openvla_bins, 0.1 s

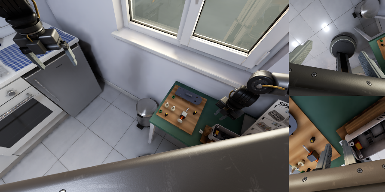R 432 114 688, 0 55 84, 55 70 -46, 26. L -334 -124 462, 0 55 84, 98 -15 10, 110. Base. Camera 799, 0 -55 -84

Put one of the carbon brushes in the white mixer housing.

116 118 139 128 134 138 60 128 128 128 128 128 128 255 128 128 128
